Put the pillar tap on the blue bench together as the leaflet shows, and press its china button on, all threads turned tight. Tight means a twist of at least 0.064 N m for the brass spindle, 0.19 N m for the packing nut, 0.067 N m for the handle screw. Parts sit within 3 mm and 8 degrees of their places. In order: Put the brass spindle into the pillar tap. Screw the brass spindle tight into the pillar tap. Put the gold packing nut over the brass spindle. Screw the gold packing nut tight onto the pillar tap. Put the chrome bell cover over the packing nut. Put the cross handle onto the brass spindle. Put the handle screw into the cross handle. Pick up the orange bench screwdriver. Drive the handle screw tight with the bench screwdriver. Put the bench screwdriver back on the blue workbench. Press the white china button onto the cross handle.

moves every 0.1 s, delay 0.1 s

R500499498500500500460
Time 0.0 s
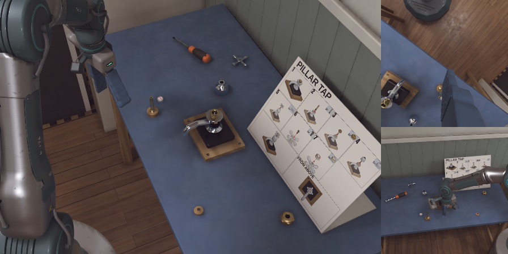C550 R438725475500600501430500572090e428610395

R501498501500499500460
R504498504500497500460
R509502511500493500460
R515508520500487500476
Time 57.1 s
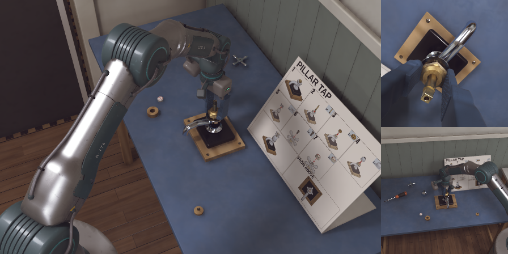C550 R514767492500600500435500576036e470651424

R508499499500556499500
R508499498500556500500
R508499496500556500500
R507499494500555499500
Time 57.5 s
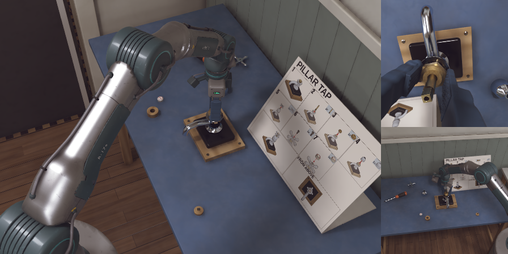C550 R518767493500600501513499599036e472653424

R507499492500555500500
R506499491500556500500
R504499490499556500500
R503499489499555500500
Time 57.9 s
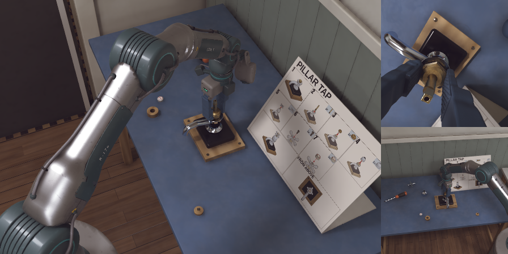C550 R521767491501600501582499557036e474653423

R501499489499555500500
R500499489499553500500
R499499491499540500500
R498499493499525500500
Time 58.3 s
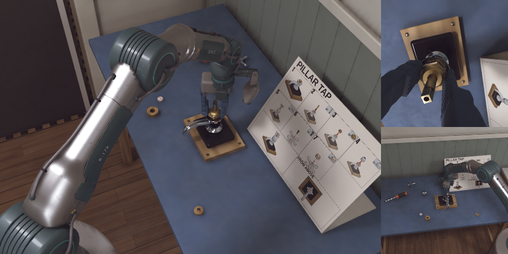C550 R522767488501600501598499481036e474652422

R499499496500512501500
R499499497
hold
hold
R500499499500500500500
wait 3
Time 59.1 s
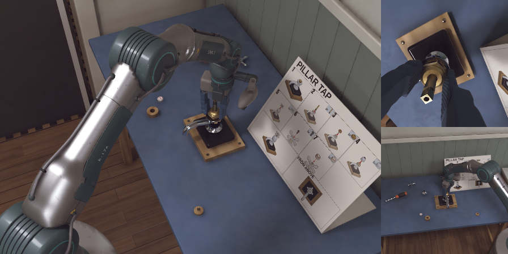C550 R522767487501600501594499465036e474651421

R500499498500500500516
hold
R500498499
hold
R500498499500499500500
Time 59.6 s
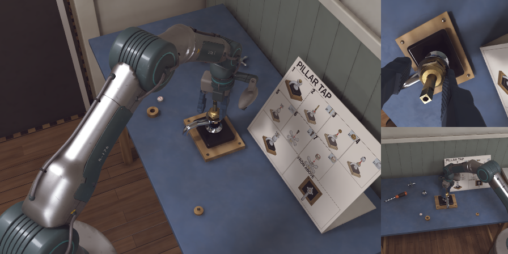C550 R522767487501600501594499465052e474651421

R503499497500497500500
R506499497500492500500
R504499500500483500500
R501499504500473500500
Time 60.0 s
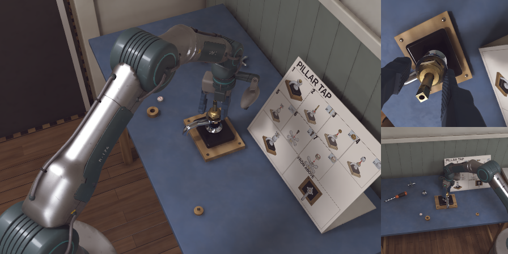C550 R523767487501600500596499471052e475652421

R499499507500463500500
R498499508500456500500
R497499509500451500500
R495498509500447500500
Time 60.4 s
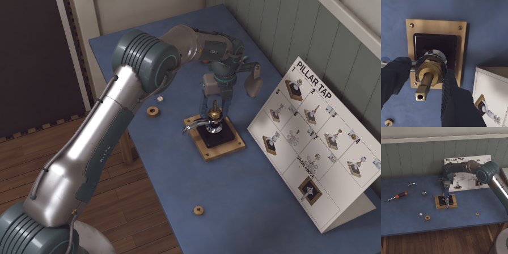C550 R523767490501600500597499523052e475654423

R492498507500446500500
R491499506501446500500
R490499504501446500500
R489499502500446500500
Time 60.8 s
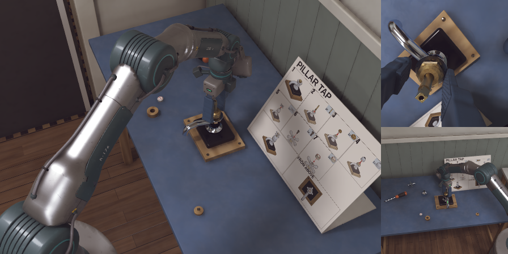C550 R520767494501600500550499586052e473656425

R488498499500446500500
R488498497500446500500
R489498494500446500500
R490498493500446500500
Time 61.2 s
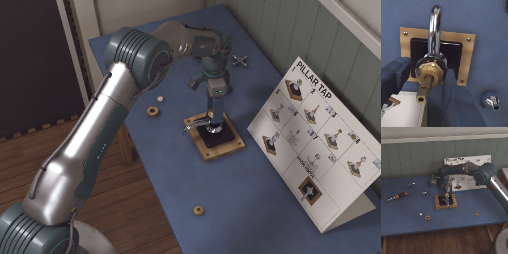C550 R515767494501600500471500596052e471653425

R491499491500446501500
R493499489500446501500
R496498488500446500500
R498498487500446500500
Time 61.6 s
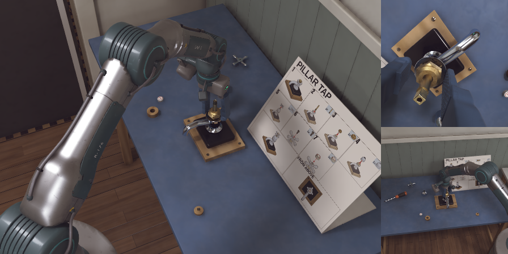C550 R512767491501600501410500544052e469649424

R500498487499446500500
R502499487499447500500
R505499488500447500500
R507499489500446500500
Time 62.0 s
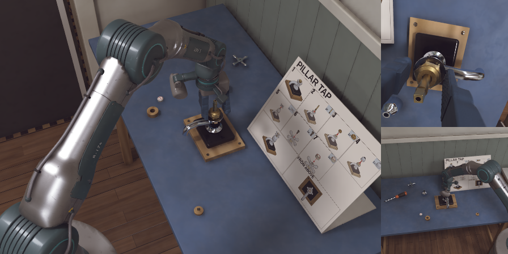C550 R511767486501600501407501464052e469646421

R508498491500446500500
R508498493499449500500
R508498496499456500500
R508499499500461500500
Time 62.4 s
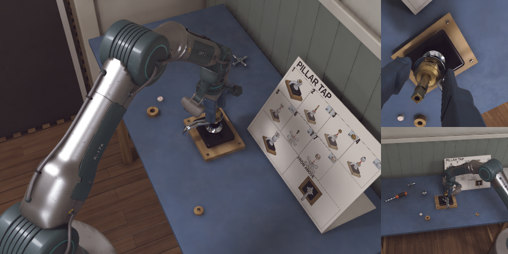C550 R515767483501600501461501408052e471645419

R507499502500464500500
R505499503500470500500
R502499502500484500500
hold
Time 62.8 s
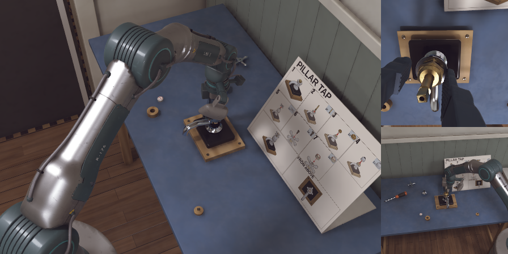C550 R518767484500600500514500401052e473648420

hold
R499498499500500500460
R499498499500500500460
R500499499500500500460
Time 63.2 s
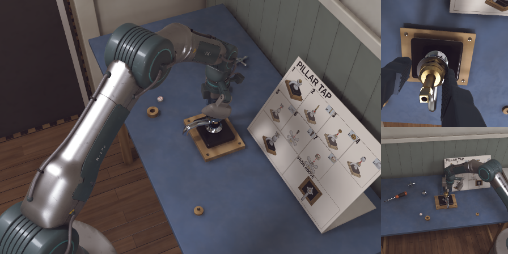C550 R518767484500600500518500402050e473648420

R500499499501500500460
R500499498500500500490
R500499498500500500490
R500499498500501500490
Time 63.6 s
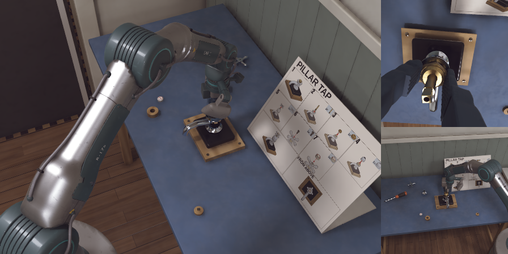C550 R518767484500600500518500402036e473648420

R499498497500507500500
R498498497500516500500
R496498497500528500500
R494498498500539500500
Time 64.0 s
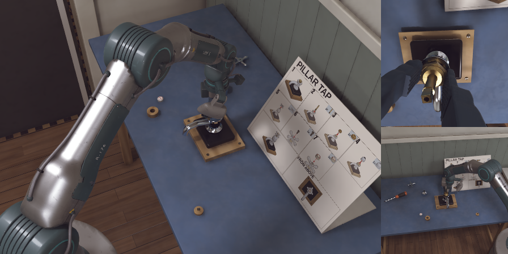C550 R517767484500600500501500400036e472648420

R493498499500547500500
R493498501500552500500
R494498502500555500500
R495499503501556500500
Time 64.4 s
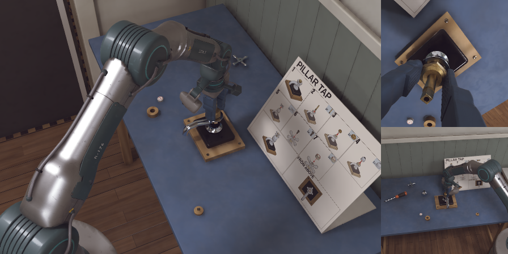C550 R514767486501600500435501424036e471647421

R496499504501556500500
R498499505501556500500
R500498505501556500500
R501498505501556500500
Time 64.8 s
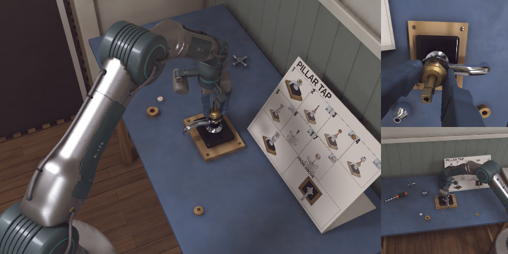C550 R513767489501600500400501497036e470648422

R503498504500557500500
R504498504500557500500
R506498502500556499500
R507498501500556499500
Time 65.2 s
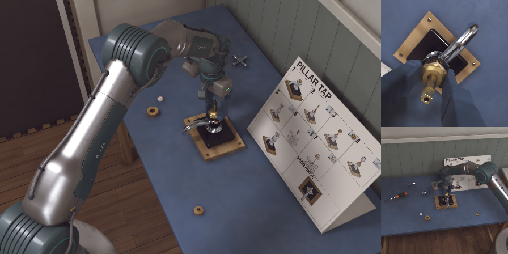C550 R514767492500600500431500573036e470651424

R507498499500557499500
R508498498500557499500
R508498496500556500500
R508498495500556500500
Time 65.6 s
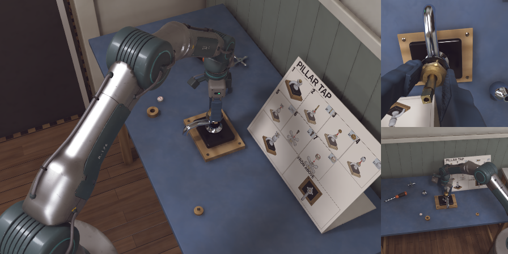C550 R518767493500600501508499600036e472653424

R507498493500556499500
R506498492499556500500
R504498490499556500500
R503498490500556500500
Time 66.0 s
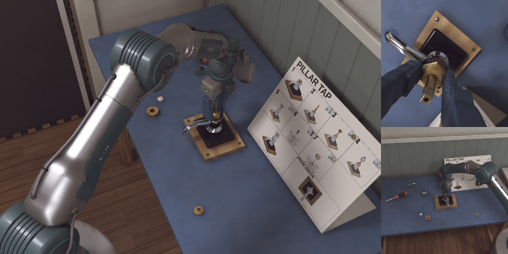C550 R521767492501600501580499560036e474654424

R501498489500556500500
R500498489499554500500
R499498491499543501500
R499498493499528501500
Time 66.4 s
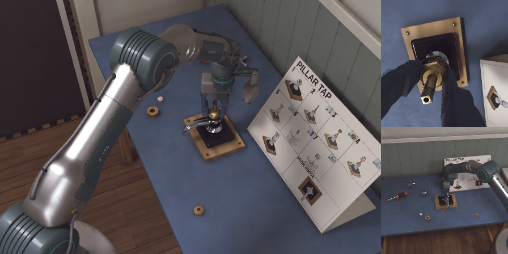C550 R522767488501600501599499484036e474652422

R499498495499514501500
R499498497
hold
R499498498500500500500
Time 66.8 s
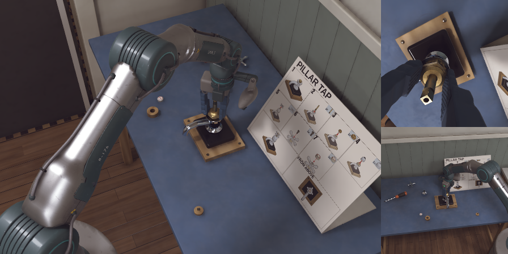C550 R522767487501600501594499466036e474651421

hold
hold
R500498498500500500516
hold
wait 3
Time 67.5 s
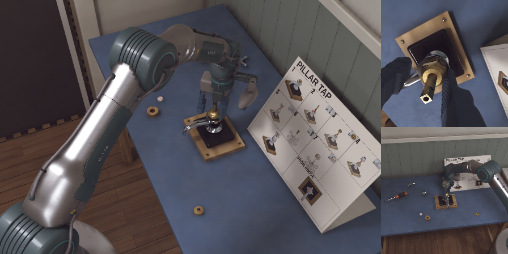C550 R522767487501600500594499466052e474651421

R502499498500499500500
R505499498500496500500
R505499500500488500500
R503499502500478500500
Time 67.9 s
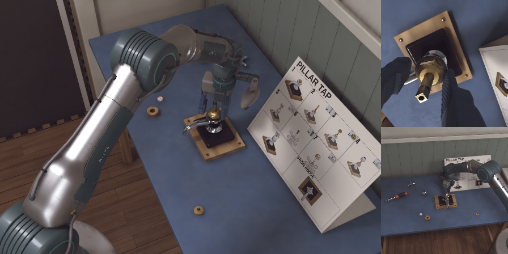C550 R523767487501600500596499471052e475652421

R500499505500468500500
R499498508500460500500
R497499509500453500500
R496499509500448500500
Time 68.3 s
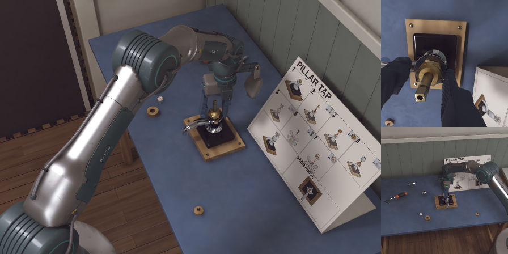C550 R523767490501600500597499523052e475654423

R493498508500446500500
R491498507501446500500
R490499505501446500500
R489499502500446500500
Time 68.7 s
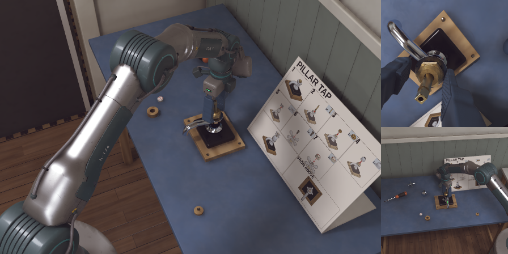C550 R520767494501600500550499587052e474656425

R489498500500446500500
R489498499500446500500
R489499496500446500500
R489499494500446500500
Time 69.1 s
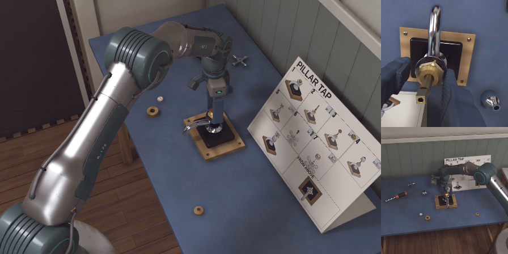C550 R515767494501600500471500596052e471654425

R491498491500446501500
R492498490500446501500
R495498489500447500500
R496499487500447500500
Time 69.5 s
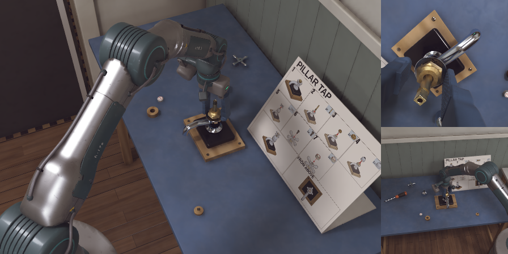C550 R512767491501600501410500544052e469650424

R499499487500446500500
R501498487499446500500
R503498488499446500500
R505499488500446500500
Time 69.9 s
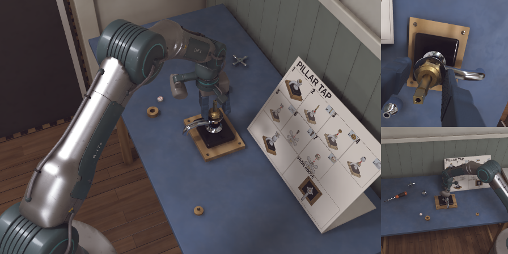C550 R511767486501600501407501464052e469647422

R508498490500446500500
R509498492500446500500
R509499495499452500500
R508499497499460500500
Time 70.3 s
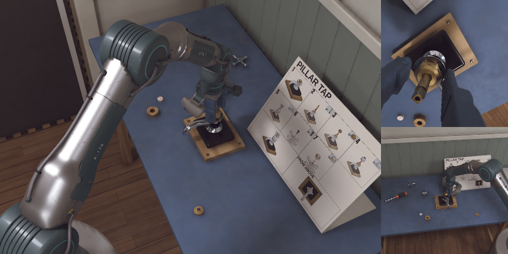C550 R515767483501600501462501408052e471645420

R507498500500463500500
R506498503500465500500
R504499503500477500500
R501499501500491500500
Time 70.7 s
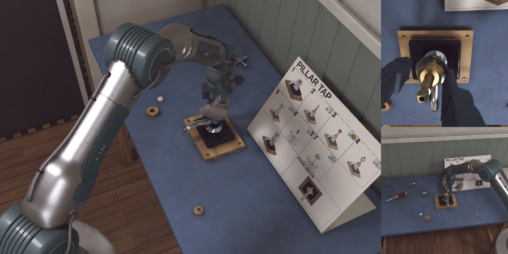C550 R518767484500600500514500401052e473647420

hold
hold
R499499499501500499460
R499499499501500499460
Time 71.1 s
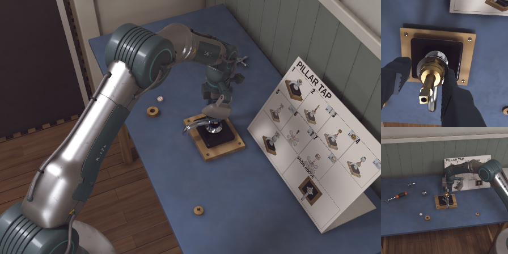C550 R518767484500600500518500402052e473648420

R499499499500500500460
R500498498499500500463
R500498498500501500500
R499498497500508500500
